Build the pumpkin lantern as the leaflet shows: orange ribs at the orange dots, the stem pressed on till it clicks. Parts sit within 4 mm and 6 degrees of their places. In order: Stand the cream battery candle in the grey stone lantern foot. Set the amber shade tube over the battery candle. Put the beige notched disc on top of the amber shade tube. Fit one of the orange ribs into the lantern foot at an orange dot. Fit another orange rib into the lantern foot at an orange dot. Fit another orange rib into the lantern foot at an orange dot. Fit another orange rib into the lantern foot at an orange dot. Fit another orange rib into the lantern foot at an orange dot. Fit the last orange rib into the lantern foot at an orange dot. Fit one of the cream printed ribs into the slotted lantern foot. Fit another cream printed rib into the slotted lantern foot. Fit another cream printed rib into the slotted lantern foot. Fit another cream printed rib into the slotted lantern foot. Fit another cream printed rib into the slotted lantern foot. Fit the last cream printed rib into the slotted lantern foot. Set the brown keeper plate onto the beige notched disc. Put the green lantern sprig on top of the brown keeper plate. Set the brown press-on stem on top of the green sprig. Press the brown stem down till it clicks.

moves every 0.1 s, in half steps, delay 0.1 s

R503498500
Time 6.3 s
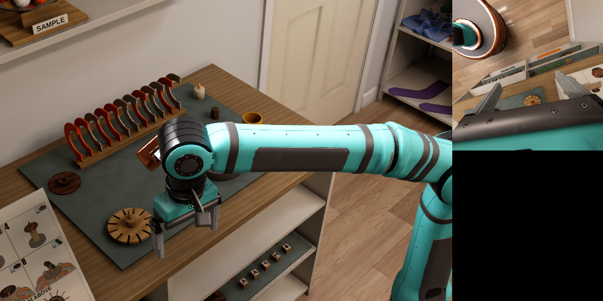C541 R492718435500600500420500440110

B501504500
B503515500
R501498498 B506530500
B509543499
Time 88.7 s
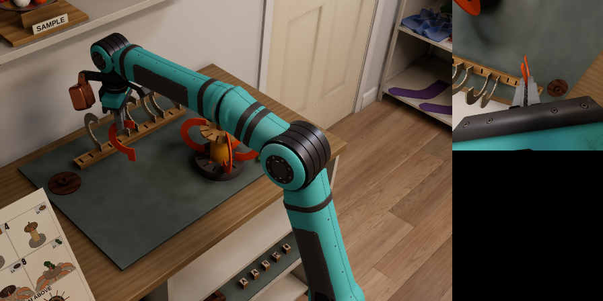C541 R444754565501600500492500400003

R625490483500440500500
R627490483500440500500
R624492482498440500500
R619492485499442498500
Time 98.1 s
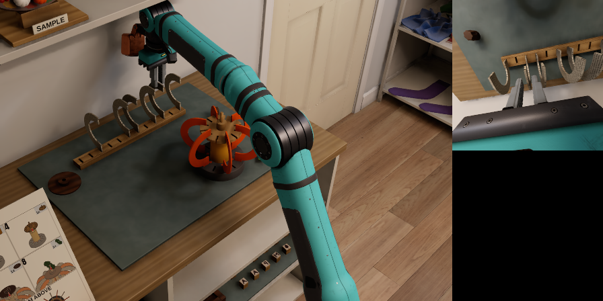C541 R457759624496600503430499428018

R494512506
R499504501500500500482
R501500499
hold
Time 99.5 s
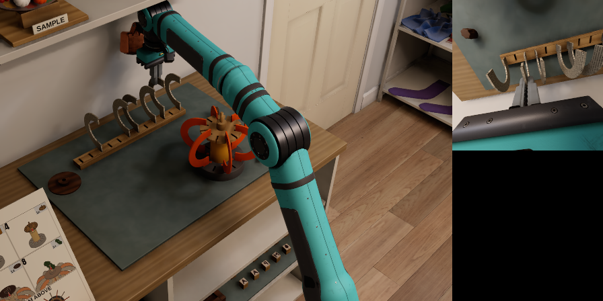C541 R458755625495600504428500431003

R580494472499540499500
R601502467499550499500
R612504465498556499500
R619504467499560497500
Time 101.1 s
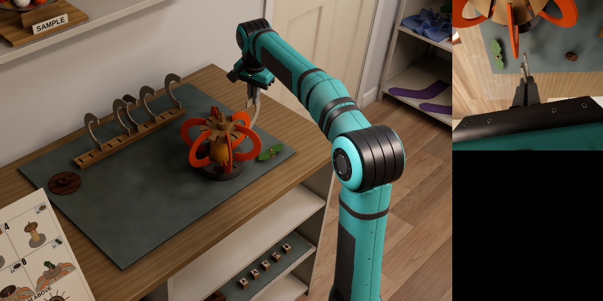C541 R535756600507599509422499562003

R492478419495564504500
R472478419496562504500
R465484426496556505500
R464494439497546505500
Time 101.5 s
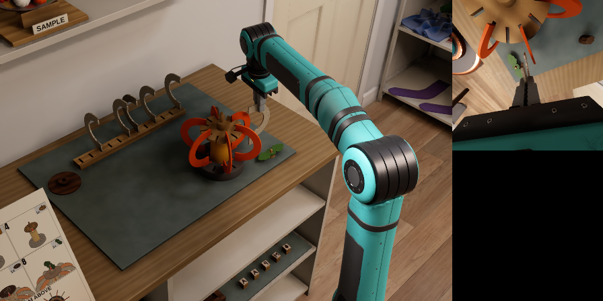C541 R534753587508600505451500587003

R468502450497538505500
R475502462498528504500
R482500474499518504500
R492500485499510502500
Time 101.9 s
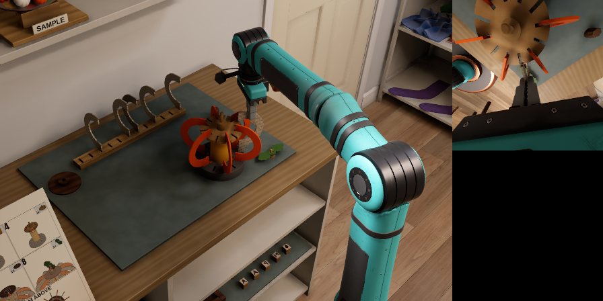C541 R528753578506600502472500596003

R498500493
hold
hold
R500498500498500501500
R498498499496500501500
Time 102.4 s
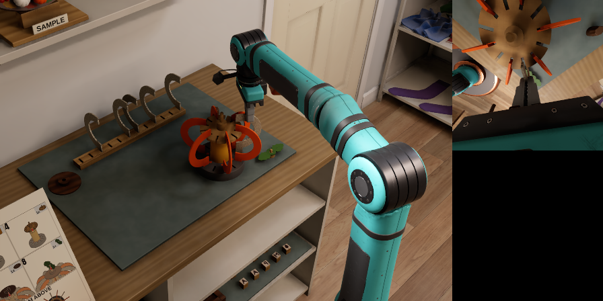C541 R527753577505600501475500597003

R500502500
R501506498
R501512496
R501516496
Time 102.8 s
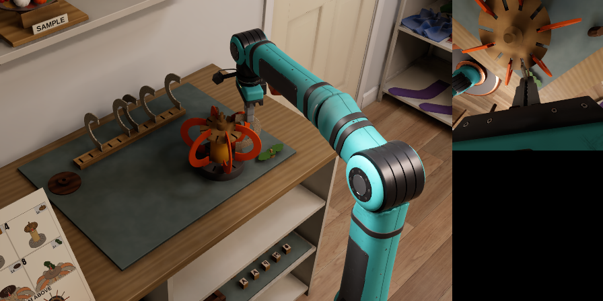C541 R527754578505600499475502597003

R501514496
R501510498
R501504498
R501502498
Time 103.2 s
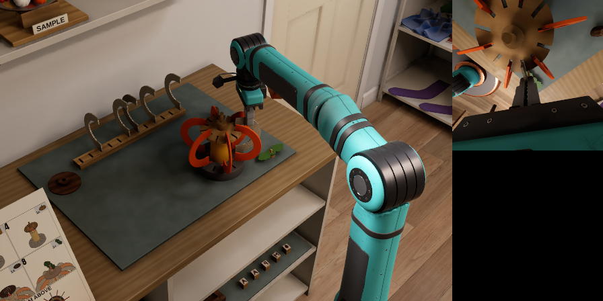C541 R527757577505600500475502597003

hold
hold
R501498498
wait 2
R501500498
hold
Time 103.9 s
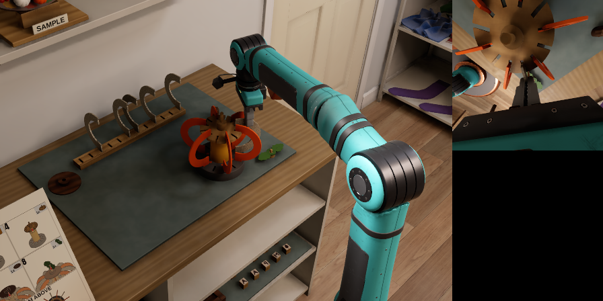C541 R527757577505600500475502597003

R502502494504502501500
R502500492506504502500
hold
R502498494502502501500
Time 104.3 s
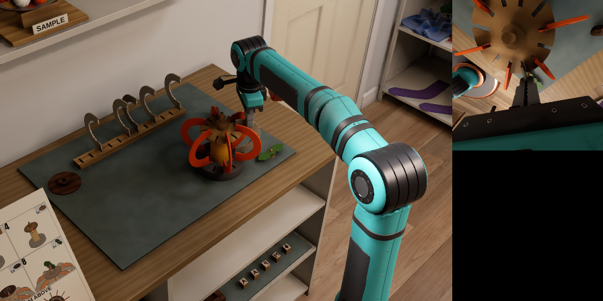C541 R527758577504600502476499597003

hold
R501500498500500500515
hold
hold
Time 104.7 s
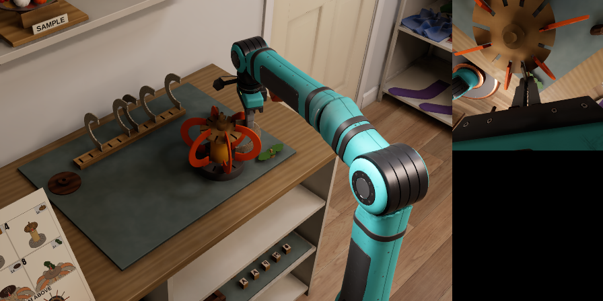C541 R527758577504600502476499597018

hold
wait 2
R499482498
R497468497498498499500
R488456497498490499500
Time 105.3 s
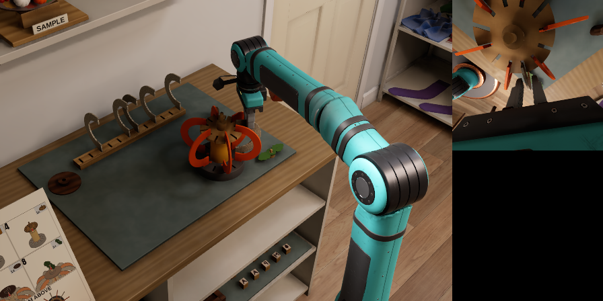C541 R527756577504600502476499597018

R477456500498480501500
R455462512499464502500
R436470524499450504500
R418482535499436504500
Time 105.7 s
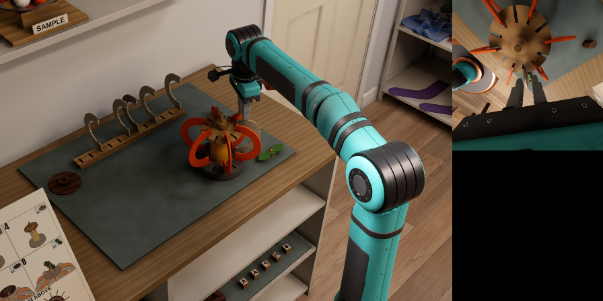C541 R520749579503600501458500591018

R408490542498428504500
R405498545498424503500
R406504545498424503500
R408508544497424503500
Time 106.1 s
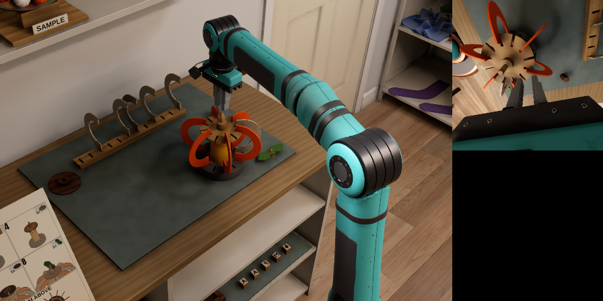C541 R503748587501600501422501562018

R409510543497424502500
R407514543499424503500
R404516544499422503500
R405516543499420503500
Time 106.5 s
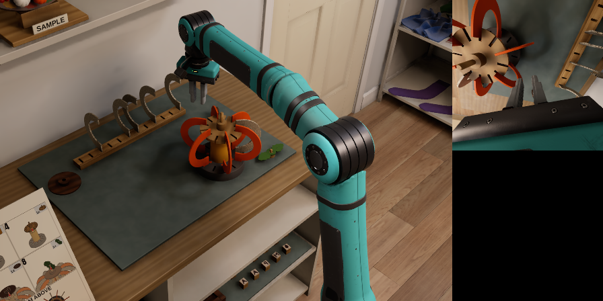C541 R486751595500600500402501519018

R406516542498420500500
R412512541496422500500
R415508541496424500500
R420502546496428501500
